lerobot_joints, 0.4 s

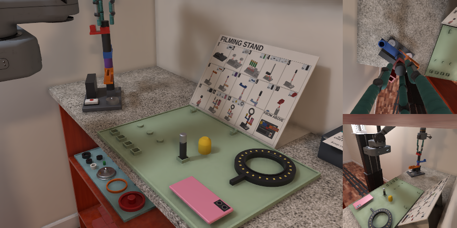R joints 10 -63 41 69 -24 83 154, 485 326 1204, 0 0 -100, 81 -59 0, 40. Torso joints 975. Camera -2 -810 1386, 52 74 -43, 82 -57 -1
{"j1.pos": 10.3, "j2.pos": -62.8, "j3.pos": 41.2, "j4.pos": 68.7, "j5.pos": -23.8, "j6.pos": 83.3, "j7.pos": 154.3, "grip.pos": 31, "t1.pos": 975.4}

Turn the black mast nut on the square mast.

{"j1.pos": 11.6, "j2.pos": -64.4, "j3.pos": 41.8, "j4.pos": 67.4, "j5.pos": -24.3, "j6.pos": 84.3, "j7.pos": 131.4, "grip.pos": 31, "t1.pos": 975.4}
